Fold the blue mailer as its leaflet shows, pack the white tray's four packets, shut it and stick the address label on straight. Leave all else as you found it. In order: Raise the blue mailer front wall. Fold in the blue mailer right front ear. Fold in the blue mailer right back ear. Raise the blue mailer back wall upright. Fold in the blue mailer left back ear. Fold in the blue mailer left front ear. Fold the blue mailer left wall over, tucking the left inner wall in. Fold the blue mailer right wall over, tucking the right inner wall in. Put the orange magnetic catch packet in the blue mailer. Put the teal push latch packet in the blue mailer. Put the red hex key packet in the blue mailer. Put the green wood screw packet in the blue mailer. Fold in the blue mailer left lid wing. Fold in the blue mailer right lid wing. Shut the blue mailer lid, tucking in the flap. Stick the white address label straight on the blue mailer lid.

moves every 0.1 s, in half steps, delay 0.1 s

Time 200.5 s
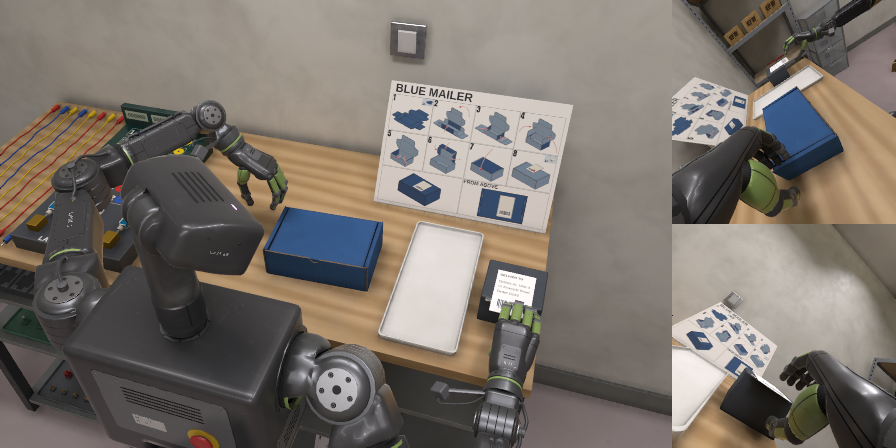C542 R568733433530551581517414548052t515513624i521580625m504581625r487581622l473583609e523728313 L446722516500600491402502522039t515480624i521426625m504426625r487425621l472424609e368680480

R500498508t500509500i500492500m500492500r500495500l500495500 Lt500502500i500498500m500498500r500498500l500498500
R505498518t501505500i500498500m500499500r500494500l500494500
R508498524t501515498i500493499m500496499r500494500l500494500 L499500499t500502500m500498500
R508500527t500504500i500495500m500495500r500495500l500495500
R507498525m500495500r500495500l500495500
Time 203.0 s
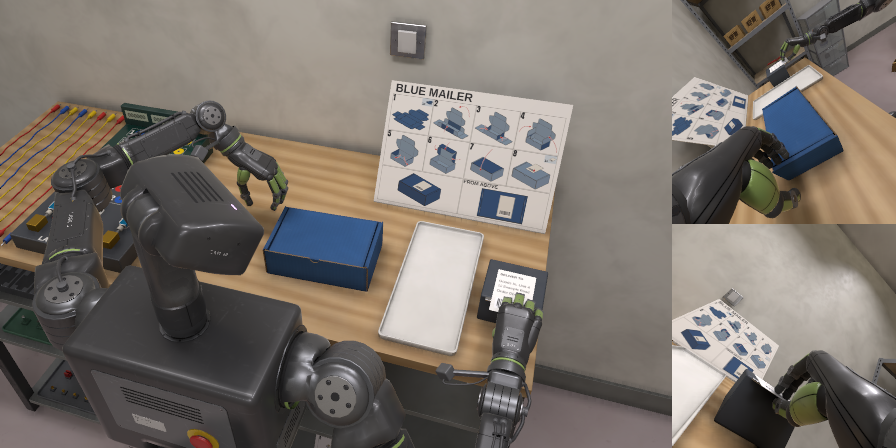C542 R572733442530551581517414548003t515539625i521557626m504557626r487554622l473554609e527734322 L446722516500600491402502522043t515482624i521424625m504424625r487424621l472422609e368680480

Rt500504498i500496499m500496498r501498499l500497500
Rt500505498i499494499m500495499
Rr501498499
hold
hold
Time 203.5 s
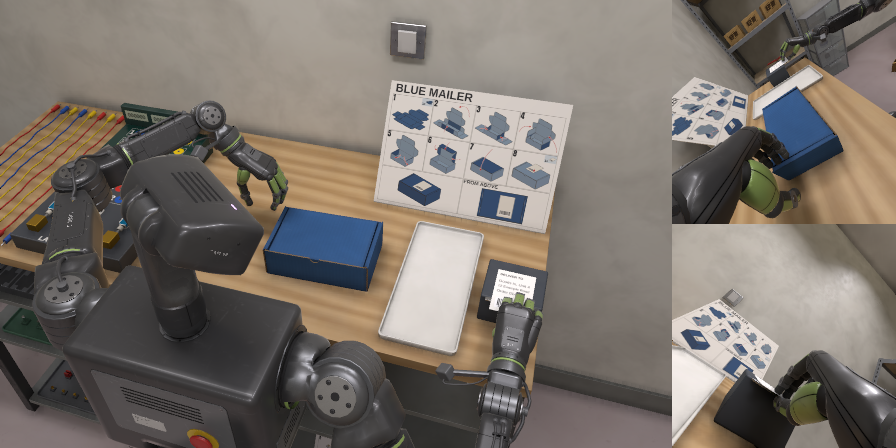C542 R572733442530550581517414547001t515540624i521555626m504556626r488553621l473551609e527734322 L446722516500600491402502522043t515482624i521424625m504424625r487424621l472422609e368680480

R499500499
R499494499
R498486496
R497474494
R495464490
R494454483e497504492
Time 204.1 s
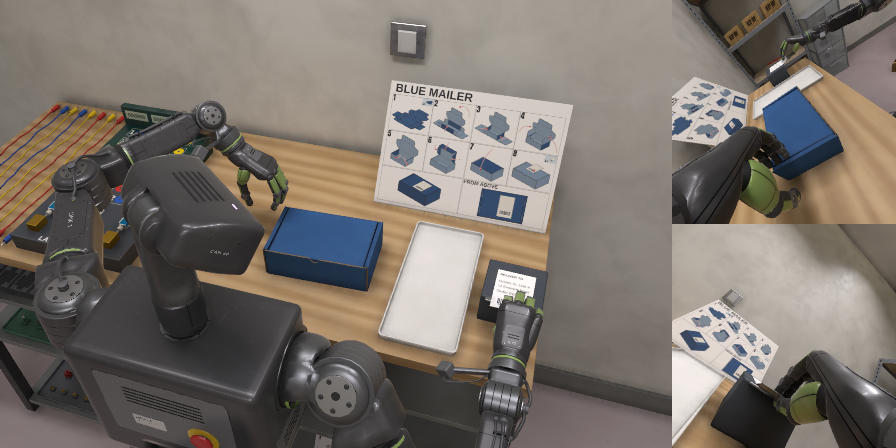C542 R572729442530551581517414548000t515541624i521554625m504554625r488553621l473551609e527734322 L446722516500600491402502522043t515482624i521424625m504424625r487424621l472422609e368680480

R491446481i500497499m500498499r500501500l500499500e495502490
R486444482e498498493
R484444491e499500501
R471454517e496532534
R454464545499498501500e494558573
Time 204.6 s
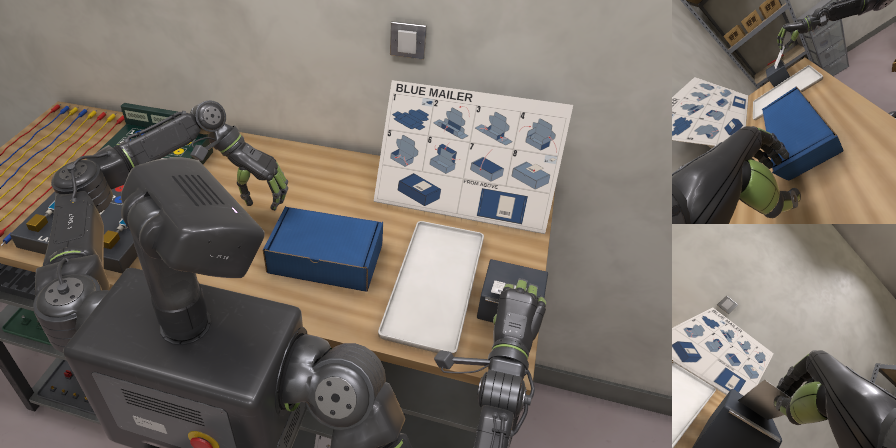C542 R568716439530551581517414548000t515541624i521553625m504553625r488554621l473550609e526737323 L446722516500600491402502522043t515482624i521424625m504424625r487424621l472422609e368681480

R444472565496498502500e492568601
R438476577494498500500e494562616
R436478579496498502500e494550622
R434478578496498502500e493538621
R433478574496498502500e486526617
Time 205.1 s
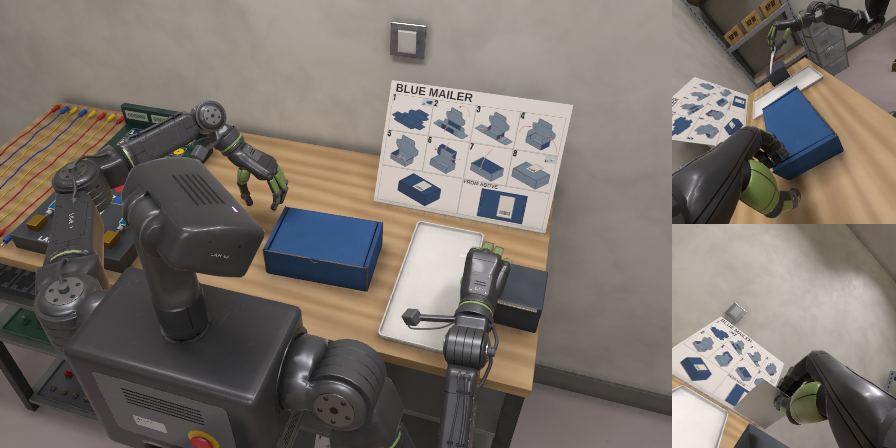C542 R553709459529554579518416551000t515541624i521553625m504553625r488554621l473550609e524752354 L446722516500600491402502522043t515482624i521424625m504424625r487424621l472422609e368681480

R430480568494498503500e475520610
R421486558494498503500e462516598
R410492548494496500500e447514585
R406494541494496500500e455508570
R407496540494498503500e483496557
